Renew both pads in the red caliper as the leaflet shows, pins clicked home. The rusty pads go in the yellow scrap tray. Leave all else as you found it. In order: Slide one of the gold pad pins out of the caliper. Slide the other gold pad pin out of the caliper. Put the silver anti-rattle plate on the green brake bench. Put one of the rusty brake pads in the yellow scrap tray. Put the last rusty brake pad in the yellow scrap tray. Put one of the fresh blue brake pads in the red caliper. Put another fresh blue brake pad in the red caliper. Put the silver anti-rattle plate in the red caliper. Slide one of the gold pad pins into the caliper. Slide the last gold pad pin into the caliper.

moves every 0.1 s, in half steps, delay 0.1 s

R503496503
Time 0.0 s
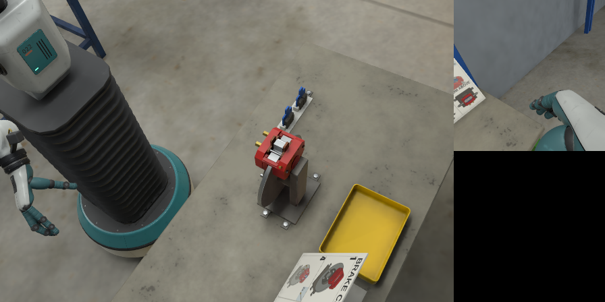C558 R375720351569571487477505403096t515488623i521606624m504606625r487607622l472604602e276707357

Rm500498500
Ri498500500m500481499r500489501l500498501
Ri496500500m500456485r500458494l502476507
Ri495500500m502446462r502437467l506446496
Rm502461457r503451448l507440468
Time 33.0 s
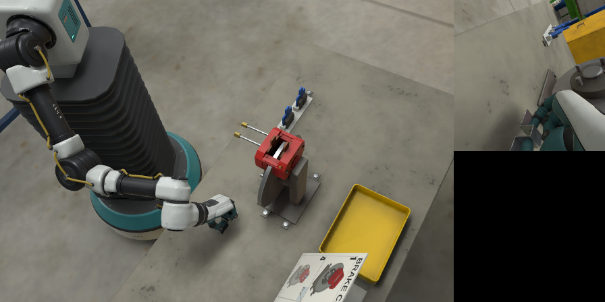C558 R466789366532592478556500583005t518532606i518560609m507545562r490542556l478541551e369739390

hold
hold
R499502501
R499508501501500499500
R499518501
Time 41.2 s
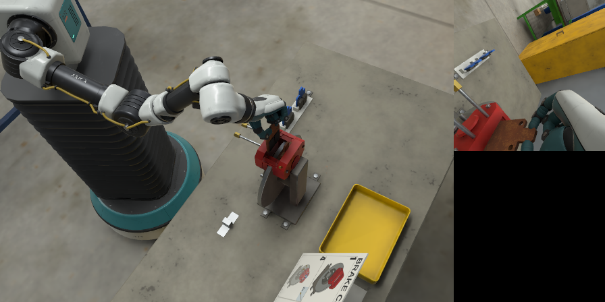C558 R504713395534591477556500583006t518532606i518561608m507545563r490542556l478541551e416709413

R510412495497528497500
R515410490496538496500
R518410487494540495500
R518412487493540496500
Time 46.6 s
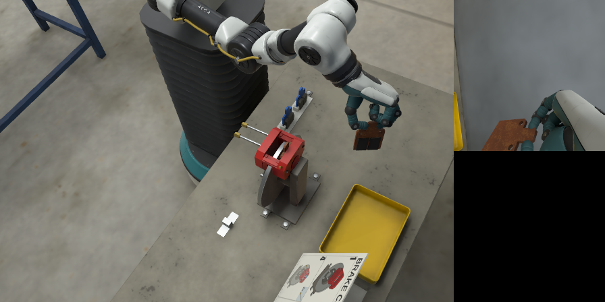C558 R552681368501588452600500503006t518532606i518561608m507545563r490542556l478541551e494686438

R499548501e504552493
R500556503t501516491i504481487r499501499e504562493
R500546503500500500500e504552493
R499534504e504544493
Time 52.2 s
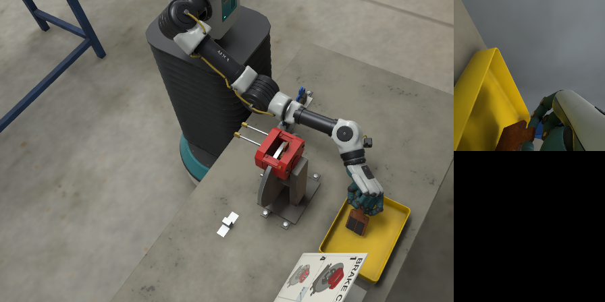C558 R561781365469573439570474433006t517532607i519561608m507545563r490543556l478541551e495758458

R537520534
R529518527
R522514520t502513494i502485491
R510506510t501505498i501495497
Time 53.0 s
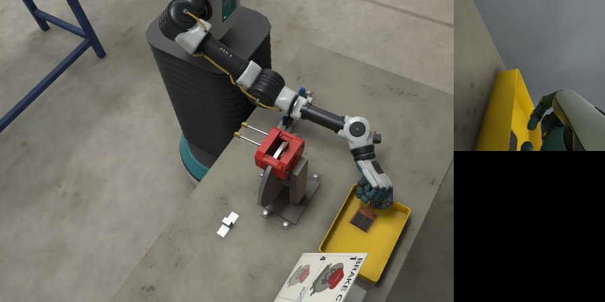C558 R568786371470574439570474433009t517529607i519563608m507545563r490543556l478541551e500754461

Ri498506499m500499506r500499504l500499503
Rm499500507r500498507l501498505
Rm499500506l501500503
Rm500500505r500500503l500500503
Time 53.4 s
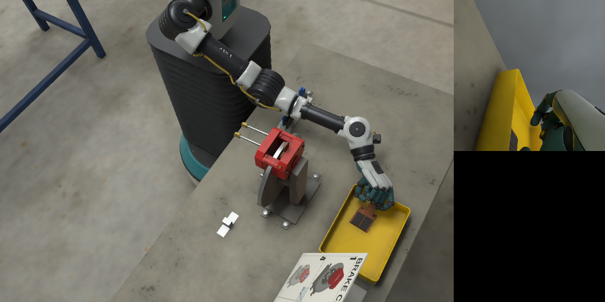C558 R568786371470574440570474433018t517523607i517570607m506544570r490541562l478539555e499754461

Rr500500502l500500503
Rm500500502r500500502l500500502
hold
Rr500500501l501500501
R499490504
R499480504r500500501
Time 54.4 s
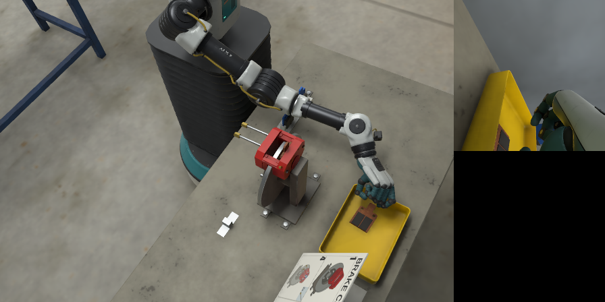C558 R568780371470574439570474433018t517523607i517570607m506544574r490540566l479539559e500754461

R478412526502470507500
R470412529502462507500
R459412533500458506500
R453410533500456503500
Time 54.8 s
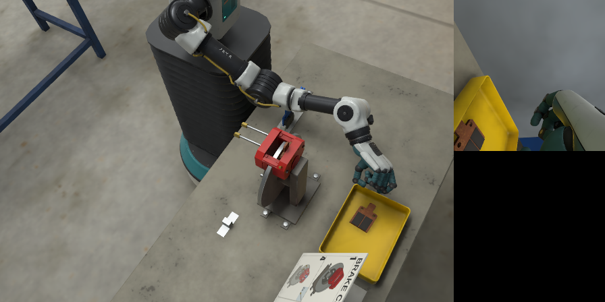C558 R565765375478574436581477445018t517523607i517570607m506544574r490540566l479539559e497759465

R446412537500456503500
R443412540501458501500
R441416540501458501500
R441422540501458501500
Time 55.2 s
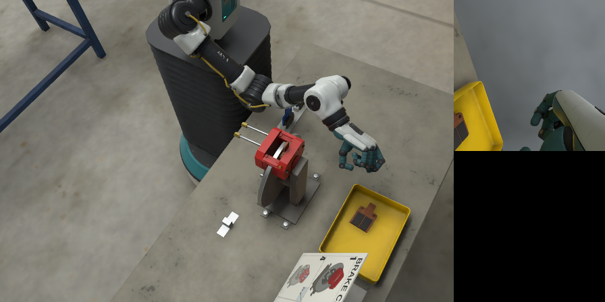C558 R556748381496573432593479471018t517523607i517570607m506544574r490540566l479539559e492764464

R441428540500458503500
R443430540499458504500
R445434536497458506500
R446436532496458507500
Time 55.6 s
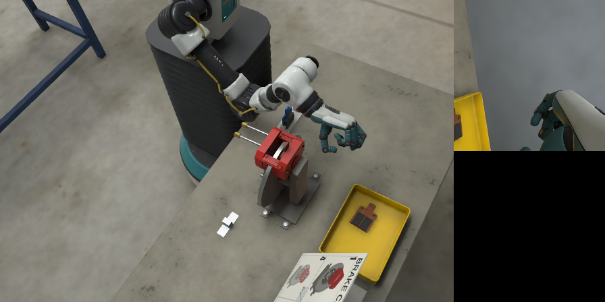C558 R546735389514573433598480498018t517523607i517570607m506544574r490540566l479539559e485765455

R447442525495460509500
R448446520495460512500
R451456515496460513500
R451464509499460516500
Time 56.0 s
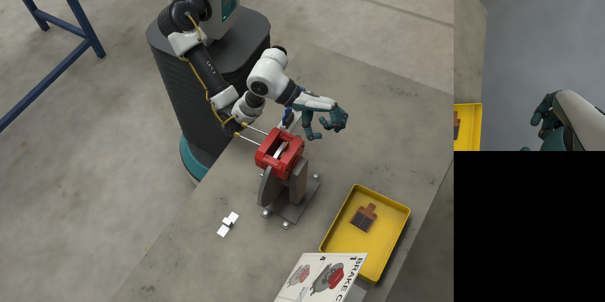C558 R537724394528571436596486526018t517523607i517570607m506544574r490540566l479539559e473761440

R451476503505462518500
R450486498508464521500
R452496490509464522500
R453500486511464521500
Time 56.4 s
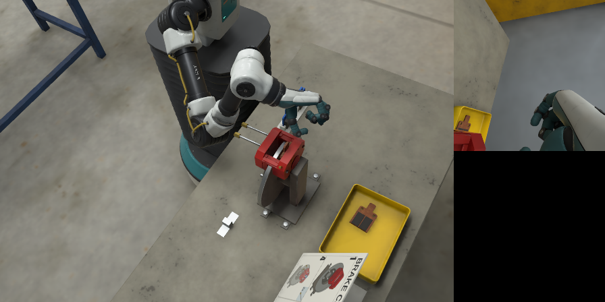C558 R528720396535575444587497550018t517523607i517570607m506544574r490540566l479539559e454750424

R453502481512464517500
R452502478512464514500
R454504479509464508500
R460504482510466504500
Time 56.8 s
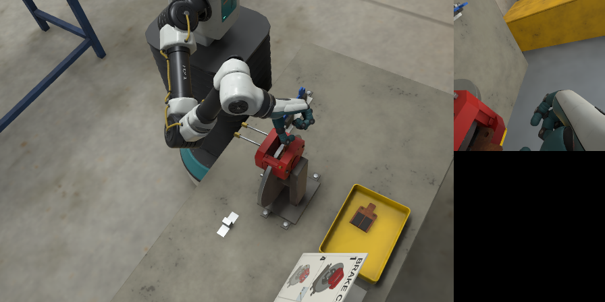C558 R519721393537582458572503569018t517523607i517570607m506544574r490540566l479539559e440739416

R470506486507472501500
R481506491504482498500
R490506496501490499500
hold
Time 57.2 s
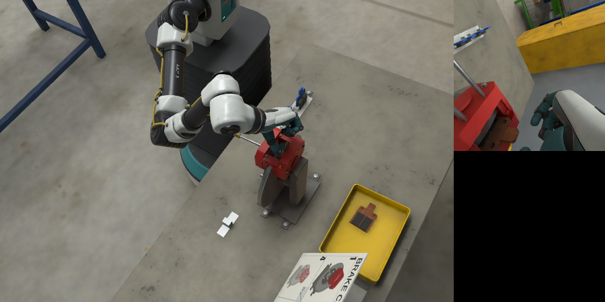C558 R513723390543585469557501582018t517523607i517570607m506544574r490540566l479539559e432734415

hold
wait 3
R500498503
R502498504
hold
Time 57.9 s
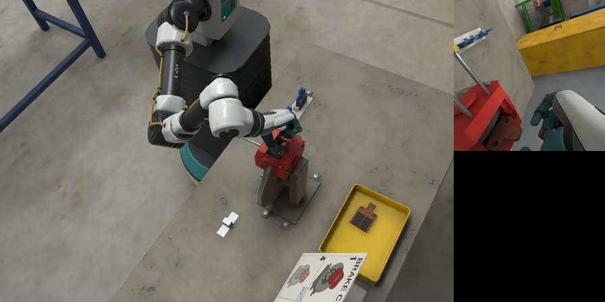C558 R513724390544585470556500583018t517523607i517570607m506544574r490540566l479539559e431734415

hold
hold
R499502501
R499508501500498500500
R497518503
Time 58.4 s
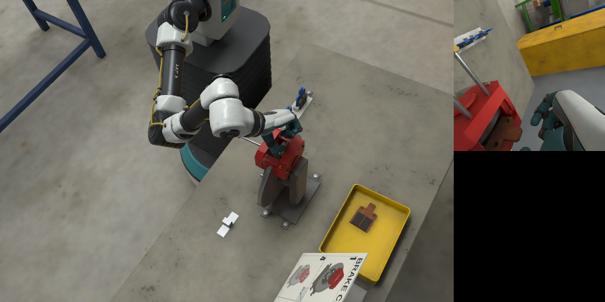C558 R513724390544585470556500583018t517523607i517570607m506544574r490540566l479539559e431734415

R499522504500498500500
R499522504
R500516503
hold
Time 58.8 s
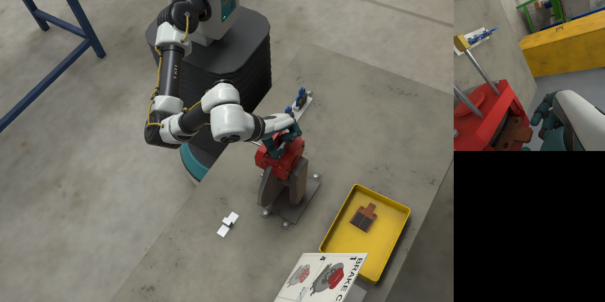C558 R513729390544585471555500583018t517523607i517570607m506544574r490540566l479539559e428735415

hold
hold
Rt500505499i500495500
hold
Ri500495501
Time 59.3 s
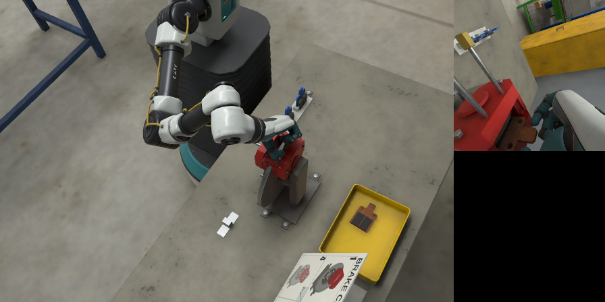C558 R513730390544585471555500583017t517524607i517569607m506544574r490540566l479539559e428735416

Rt500502500i501495500
Ri501495500
Rt500502501i501495500
Rt500503500i500501500
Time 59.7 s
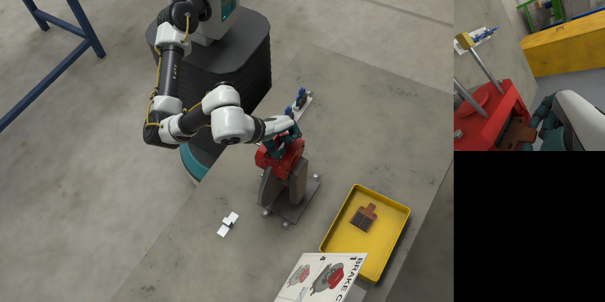C558 R513730390544585471555500583009t517529606i518563608m506544574r490540566l479539559e428735416

Rt500501500i500499499
Rt501506497i501492496m500500498r500500498l500501499
Rt501512494i502485492m500500497r500500497l501500498
Rt502517491i504482489m500500497l501501497
Ri504483490m500500497r500500497
Rt502518491i504482489m500500497r500500497l501500498
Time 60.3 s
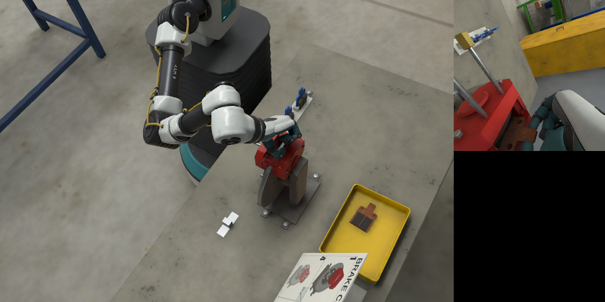C558 R513730390544585471555500583006t518531606i518561608m506544571r490540563l479540557e428735416

Rm500500497r500500497l500500498
Rt502517491m500500497r500500497l500500498
hold
Rm500500497r500501497l500501498
hold
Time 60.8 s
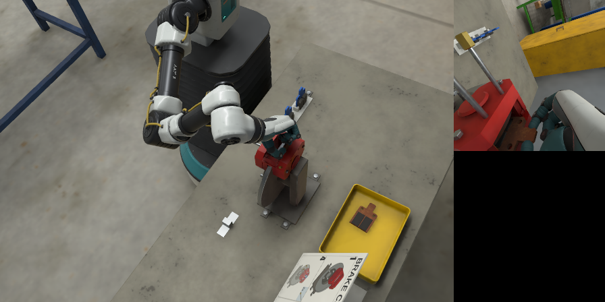C558 R513730390544585471555500583006t518532606i518561608m506544566r490540559l479540553e428735416

R499486504m500500497r500501498l500501498
R499472504
R500448503
R500430503i504481489m500501499r500501499l500501499
R500416503
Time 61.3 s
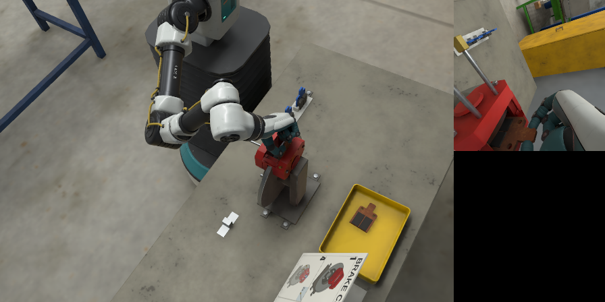C558 R513726390544585471555500583006t518532606i518561608m506544563r490541557l478541552e430734415

R499416504
R502428504500504500500
R506444505499508499500
R514464505496518496500
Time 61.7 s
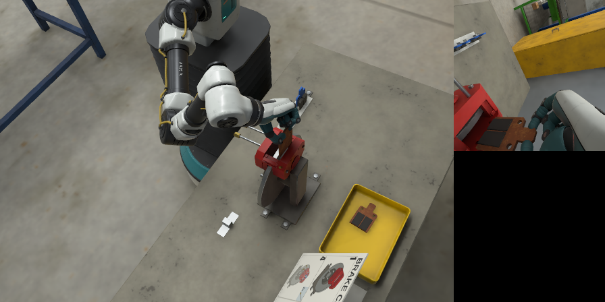C558 R513712390544585471556500583006t518532606i518561609m506545563r490542556l478542551e441729413

R524478506493526493500
R532490510490534490500
R536496511488538486500
R537500513487538482500
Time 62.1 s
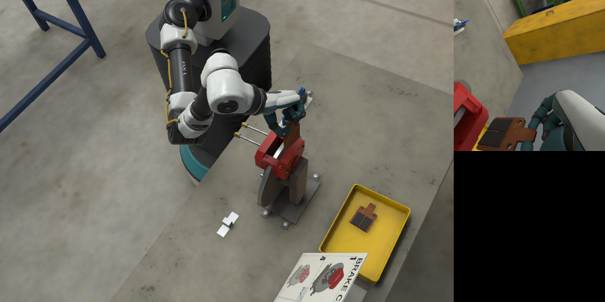C558 R517707390542582461568500574006t518532606i518561609m506545563r490542556l478542551e446731413

R539502514485536481500
R539506514485534478500
R539510511486534479500
R533518506488536481500
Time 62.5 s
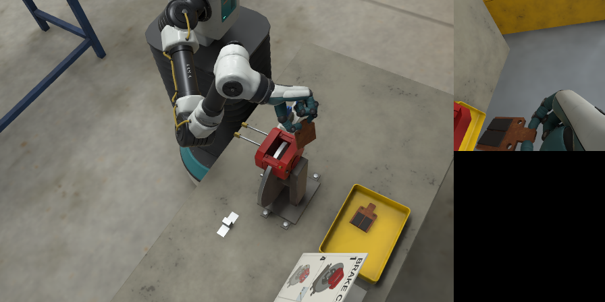C558 R524708391540573444583497555006t518532606i518561609m506545563r490542556l478542551e450740417

R528524502491538483500
R524530495495540485500
R521536489499542486500
R521544481504542490500
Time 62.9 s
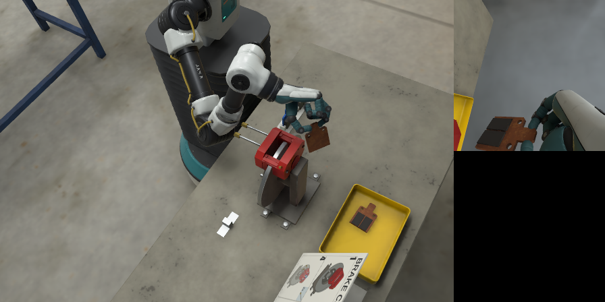C558 R530713390533565431593488534006t518532606i518561609m506545563r490542556l478542551e462753427

R522548477505542491500
R527550468508542494500
R534554463507544495500
R541560456506544497500
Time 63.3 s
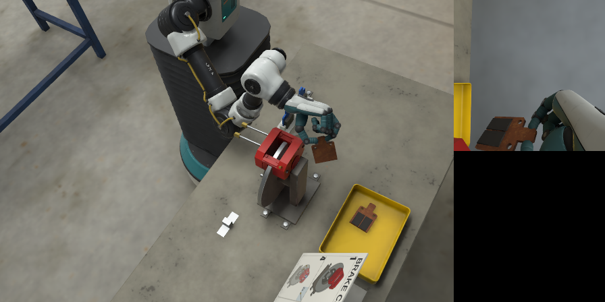C558 R533722385518566427598481507006t518532606i518561609m506545563r490542556l478542551e475762441

R545564454504544498500
R548568452504542501500
R549570453504542501500
R546570453504544498500
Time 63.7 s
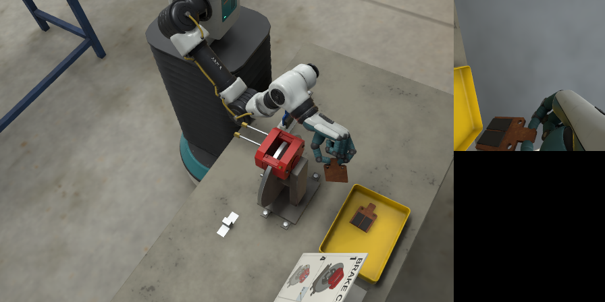C558 R541735376498569428595480478006t518532606i518561609m506545563r490542556l478542551e485763452

R544570456503544497500
R538570459503542494500
R533572462501540493500
R524570465498536490500t500517491i504481488r500501499
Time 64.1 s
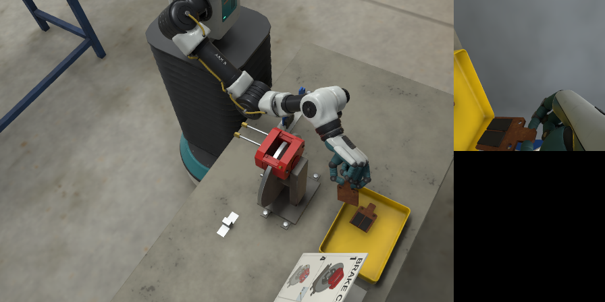C558 R548749367479572434585480451006t518532606i518561609m506545563r490542556l478542551e491761456

R517564470498532490500
R509548478500522492500
R505530488500512494500
R500514497
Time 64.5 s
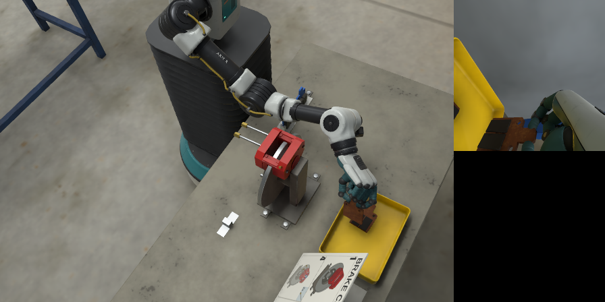C558 R552762361470574439572475435006t516532607i518561609m506545563r490543556l478542551e493758456

R500502500499502499500
hold
hold
hold
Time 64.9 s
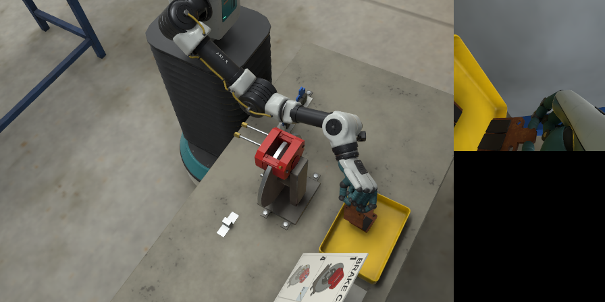C558 R552764361469574440570474433006t516532607i518561609m506545563r490543556l478542551e493758455

hold
hold
R497494503
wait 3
R500504500
R500516500
R500534497
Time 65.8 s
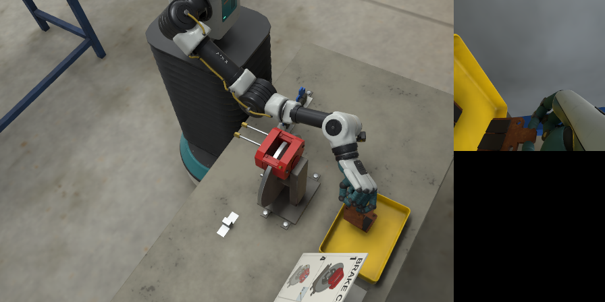C558 R552765360469574440570474433006t516532607i518561609m506545563r490543556l478542551e493758455

R501546496t503517490
R510546501
R520536511
R531522526
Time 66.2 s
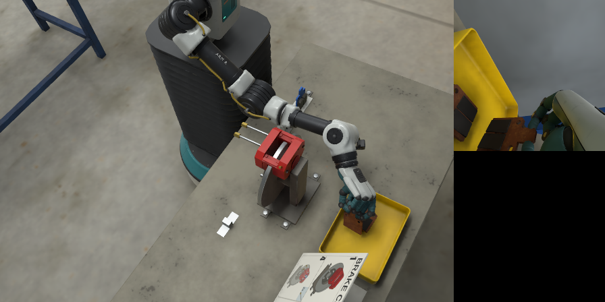C558 R553774359469574440570475433006t517532607i518561609m506545563r490543556l478542551e492759455

R537514534
R540510540
R541510541
R541516538
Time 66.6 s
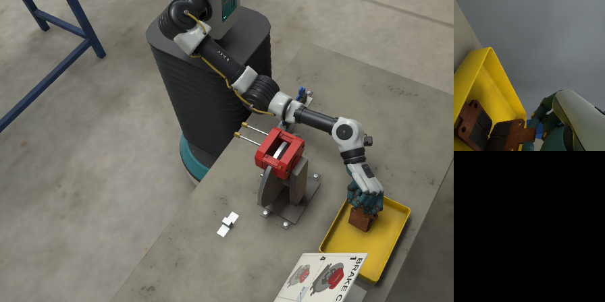C558 R560778365469574440570474433006t516532607i518561609m506545563r490543556l478542551e495758458

R538520535
R529522527
R522518520t503513494i503485492
R510506510t501505498i501495498
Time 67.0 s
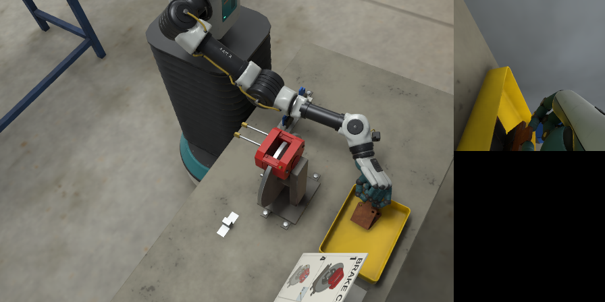C558 R567782371469573440570474433006t517532607i519561609m506545563r490543556l478542551e499755461

Rt499499500i498501500
Rt499496501i495503499
Rt499493500i498509500m500500501r500500501l500500501
Rt500493499i498510499m500499505r500498504l500498504
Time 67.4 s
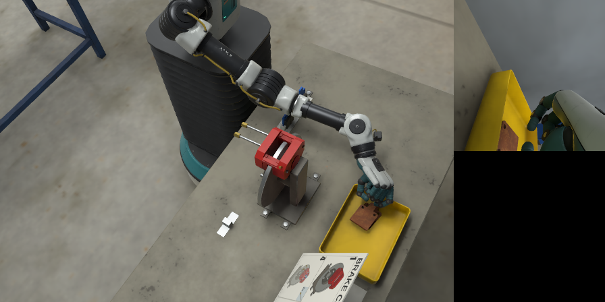C558 R568783372469574440570474433009t516529607i519562609m506545563r490543556l478542551e500754462

Ri498506499m500498507r500497505l500499503
Rm500499507r500498506l500499504
Rt501499500m500500506l500500503
Rm500501504
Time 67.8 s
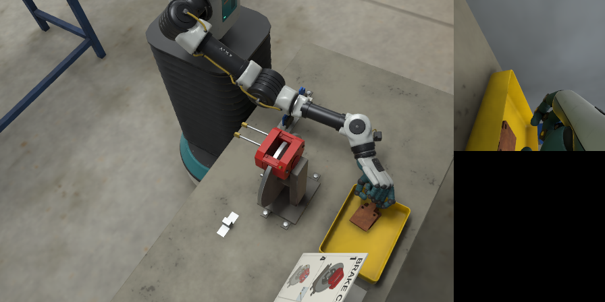C558 R568783372469574440570474433018t516524606i517570608m506543570r490540562l478540555e500754461

Rr500500503l501499503
Rm500500501r500500503l501499503
Rm500500501l501500501
Rl501500501
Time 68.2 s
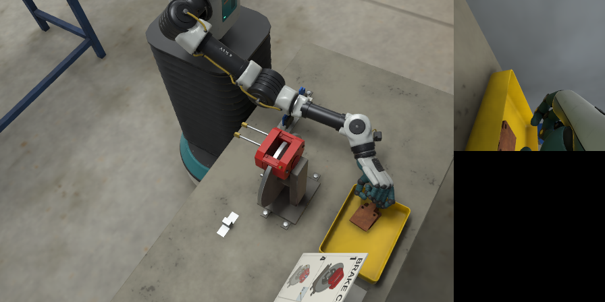C558 R568783372469574440570474433018t517524606i517570608m506544574r490540566l479540559e500754461

R500490503
R500482503l500499501
R500468503
R499454504
R499450504
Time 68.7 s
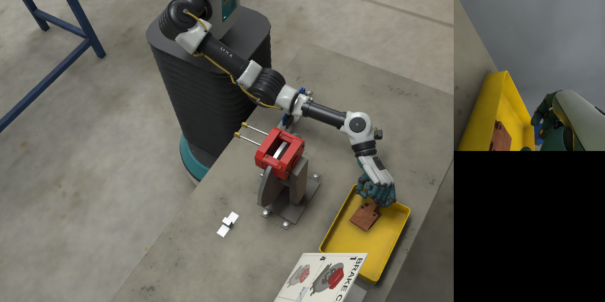C558 R568780371469574440570474433018t517524606i517570608m506544574r490540566l479539560e500754462

R500456503
R499472501
hold
hold
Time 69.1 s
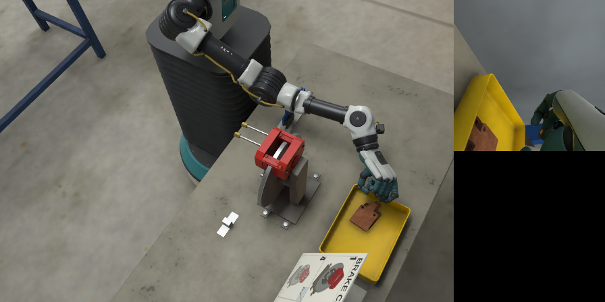C558 R568773372469574440570474433018t517524606i517570608m506544574r490540566l479539560e501753462

hold
R500494503
R500484503e501488499
R499468504499500499500e499468499
R497448503e497444497
R497436503e497428497
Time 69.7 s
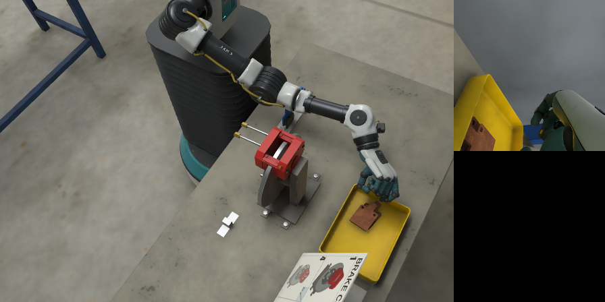C558 R568771371469574440570474433018t517524606i517570608m506544574r490540566l479539560e501751462

R497434503e498426496
R500444503e498430496
R500450503e497434497
R500456503e497436497
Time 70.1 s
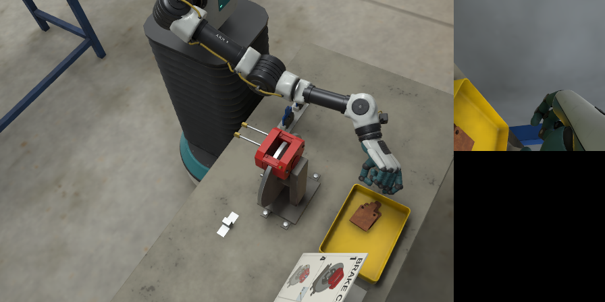C558 R568759372470573439569473433018t517524606i517570608m506544574r490540566l479539560e500738462

R497456503e497436497
R497454503e497434497
R497454503e497432497
R499458504e498430496
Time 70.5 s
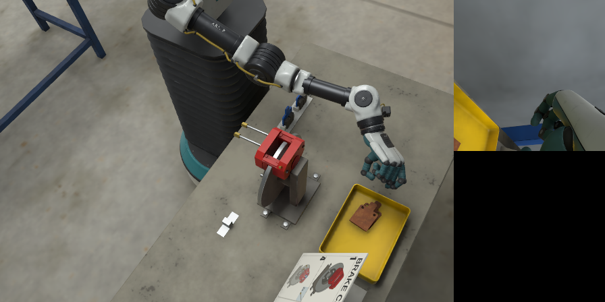C558 R568751371470573439570474433018t517524606i517570608m506544574r490540566l479539560e500726461

R500470503e498434496
hold
R497496503501500501500
hold
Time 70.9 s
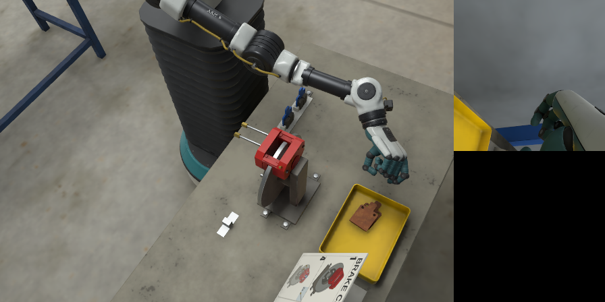C558 R568745371470573439570473433018t517524606i517570608m506544574r490540566l479539560e499714461

hold
hold
hold
B499502500
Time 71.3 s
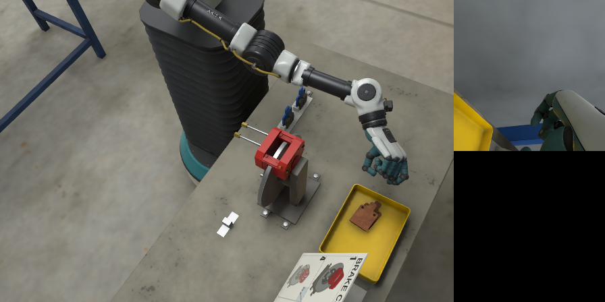C558 R568746371469574440570475433018t517524606i517570608m506544574r490540566l479539560e500715461

B497510500
B494521500
R502492510 B490532500
B486542500
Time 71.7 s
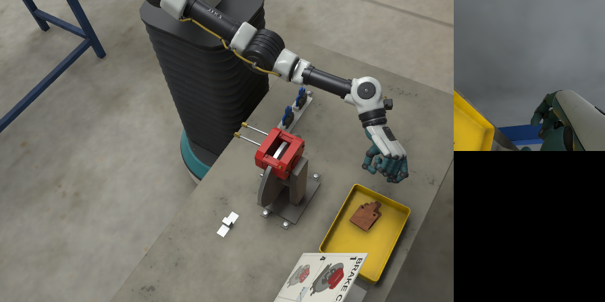C558 R569746374469574440570475433018t517524606i517570608m506544574r490540566l479539560e501715465

B484548500
B483553499
B484553499
B484551500
